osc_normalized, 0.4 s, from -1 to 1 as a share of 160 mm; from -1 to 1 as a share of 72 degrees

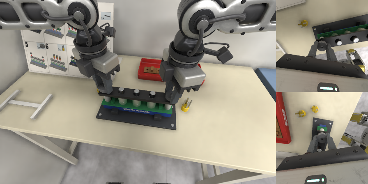R 351 -93 970, 1 0 -100, -97 -25 -1, 29. L 381 109 969, 0 0 -100, -55 -84 0, 29. Base. Head 1 49. Camera 118 1 1250, 65 1 -76, 1 -100 0

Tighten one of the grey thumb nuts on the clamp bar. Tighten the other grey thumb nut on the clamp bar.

[-0.005, 0.001, 0.000, -0.006, 0.006, 0.000, 0.17, 0.000, 0.000, 0.006, 0.000, 0.000, 0.000, 0.17, 0.000, 0.000, 0.000, 0.000, 0.000]
